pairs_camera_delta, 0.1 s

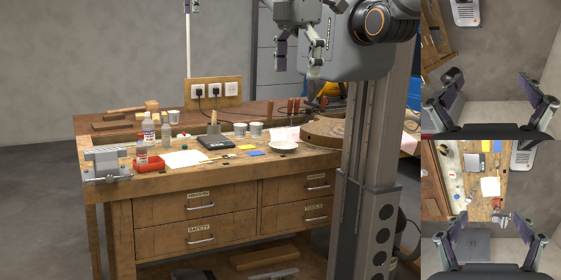R -72 -486 1529, 0 96 28, 35 26 -90, 93. L 165 -125 782, 0 96 30, 34 28 -90, 106. Camera 571, 0 -96 -30

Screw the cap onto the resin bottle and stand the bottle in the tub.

R: position x=-34 y=+39 z=+31 rotation rx=-2.5 ry=-0.7 rz=+0.5 grip=-34 | L: position x=-1 y=+0 z=+0
